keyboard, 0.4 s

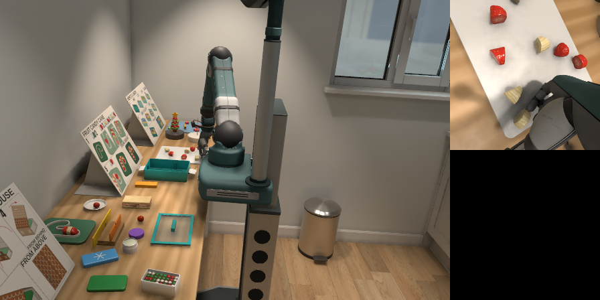R -53 733 1798, 21 80 -56, -28 60 75, 50, tips 21 -6 124, 16 74 107, 6 44 74. Base. Camera 1621, 2 36 93, 100 -6 0

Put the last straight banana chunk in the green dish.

> x11 thumb -7 11 2
